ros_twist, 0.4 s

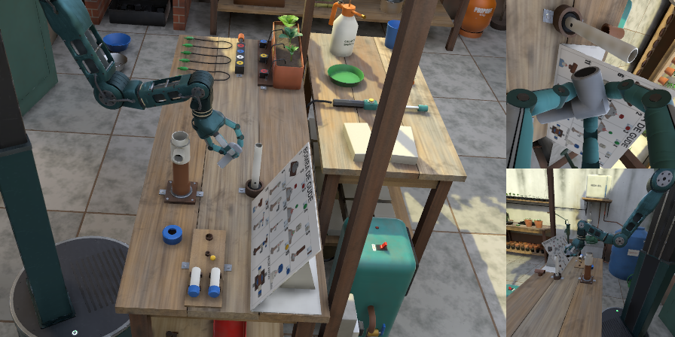R 474 -299 213, 53 -40 -75, 51 -55 66, 34, tips 0 -25 151, 22 13 151, -22 13 151. Base. Camera -169 -1426 1253, 41 64 -65, 87 -48 7

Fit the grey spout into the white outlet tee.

twist: {linear: {x: -0.121, y: -0.080, z: 0.023}, angular: {x: 0.77, y: -0.51, z: -1.53}}
gripper: {position: 0.020}
thumb: {thumb_x: 0.000, thumb_y: 0.000, thumb_z: 0.000}
index: {index_x: 0.000, index_y: -0.002, index_z: 0.000}
middle: {middle_x: 0.000, middle_y: -0.002, middle_z: 0.000}
cmd_vel: {linear: {x: 0.000, y: 0.000}, angular: {z: 0.000}}
